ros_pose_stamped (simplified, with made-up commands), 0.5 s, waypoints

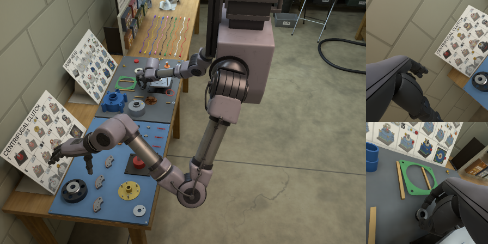R 527 -515 21, -1 1 -100, 75 -66 -1, 9, tips 14 30 124, 22 64 125, 5 44 66, -12 41 58, -27 39 53. L 523 386 388, 26 20 -94, -95 24 -21, 96, tips 15 12 123, 26 -105 124, 5 -106 125, -16 -106 122, -40 -102 103. Base. Camera 83 973 1213, 9 -71 -70, -99 -13 0
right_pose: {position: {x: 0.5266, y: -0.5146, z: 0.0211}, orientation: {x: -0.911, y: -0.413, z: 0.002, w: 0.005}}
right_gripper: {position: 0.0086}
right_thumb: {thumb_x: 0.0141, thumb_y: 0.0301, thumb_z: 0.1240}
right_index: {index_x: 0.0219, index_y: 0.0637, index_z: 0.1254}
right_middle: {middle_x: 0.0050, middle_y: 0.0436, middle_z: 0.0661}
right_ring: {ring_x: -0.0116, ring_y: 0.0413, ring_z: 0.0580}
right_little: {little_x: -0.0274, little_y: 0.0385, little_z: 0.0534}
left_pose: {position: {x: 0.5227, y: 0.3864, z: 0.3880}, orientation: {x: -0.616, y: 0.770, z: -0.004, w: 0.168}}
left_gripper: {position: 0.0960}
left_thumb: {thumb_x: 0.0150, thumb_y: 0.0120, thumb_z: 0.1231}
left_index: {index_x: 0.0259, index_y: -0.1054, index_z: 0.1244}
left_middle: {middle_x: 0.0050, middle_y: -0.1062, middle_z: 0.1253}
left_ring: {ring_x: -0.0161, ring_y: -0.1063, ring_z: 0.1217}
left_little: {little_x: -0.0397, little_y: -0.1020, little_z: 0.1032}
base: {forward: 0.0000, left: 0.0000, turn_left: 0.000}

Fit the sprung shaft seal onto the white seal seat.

right_pose: {position: {x: 0.5140, y: -0.5189, z: 0.1216}, orientation: {x: -0.895, y: -0.447, z: -0.003, w: -0.002}}
right_gripper: {position: 0.0000}
right_thumb: {thumb_x: 0.0156, thumb_y: 0.0398, thumb_z: 0.1217}
right_index: {index_x: 0.0216, index_y: 0.0550, index_z: 0.1233}
right_middle: {middle_x: 0.0050, middle_y: 0.0446, middle_z: 0.0634}
right_ring: {ring_x: -0.0115, ring_y: 0.0417, ring_z: 0.0561}
right_little: {little_x: -0.0274, little_y: 0.0397, little_z: 0.0510}
left_pose: {position: {x: 0.5225, y: 0.3864, z: 0.3881}, orientation: {x: -0.616, y: 0.770, z: -0.004, w: 0.168}}
